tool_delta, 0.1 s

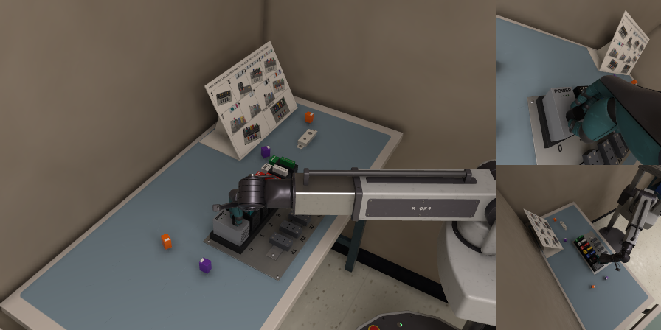R -17 1033 967, -2 100 -2, -19 1 98, 16, tips 15 33 121, 25 64 122, 5 64 122, -8 28 65, -17 31 57. Base. Camera 1142, 1 65 76, 100 -1 0

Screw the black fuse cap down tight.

R500501502499500551485t504522491i498490497m500490496r500501498l500501500 B500500500
